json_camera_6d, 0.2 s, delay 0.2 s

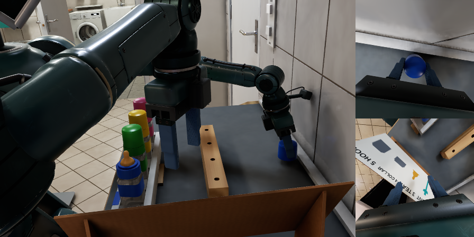R 9 47 509, 8 92 39, 46 -38 80, 66. L 306 83 901, 34 87 36, -5 39 -92, 49. Base. Camera 509, -8 -92 -39
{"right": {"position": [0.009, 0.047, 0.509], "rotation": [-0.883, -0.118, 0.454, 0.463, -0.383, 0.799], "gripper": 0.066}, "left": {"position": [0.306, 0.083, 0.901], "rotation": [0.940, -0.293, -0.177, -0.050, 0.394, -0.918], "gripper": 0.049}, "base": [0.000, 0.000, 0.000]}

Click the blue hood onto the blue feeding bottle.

{"right": {"position": [0.009, 0.047, 0.509], "rotation": [-0.883, -0.118, 0.454, 0.463, -0.383, 0.799], "gripper": 0.067}, "left": {"position": [0.232, 0.054, 0.856], "rotation": [0.941, -0.326, -0.093, 0.042, 0.384, -0.922], "gripper": 0.041}, "base": [0.000, 0.000, 0.000]}
